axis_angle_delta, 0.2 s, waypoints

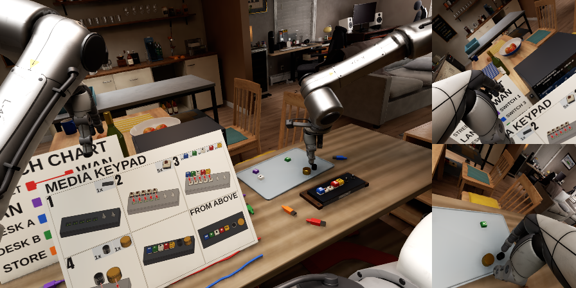R 594 -139 76, -1 0 -100, 84 -54 -1, 16, tips 15 28 134, 16 74 135, 7 47 79, -11 44 71. L 534 454 332, 0 0 -100, -100 0 0, 104, tips 9 10 133, 25 -112 135, 7 -113 135, -11 -113 131. Base. Camera -8 359 516, 86 -26 -43, -34 -93 -13

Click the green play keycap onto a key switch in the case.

right position: 5.6 0.2 -0.5; rotation: -0.02 -0.03 -1.00 20.5; gripper: 1.6; thumb: 0.0 0.0 0.0; index: 0.0 -0.1 0.0; middle: 0.0 0.0 0.0; ring: 0.0 0.0 0.0
left position: -0.1 -0.1 0.1; rotation: -0.19 -0.92 -0.33 0.1
base: 0.0 0.0 0.0
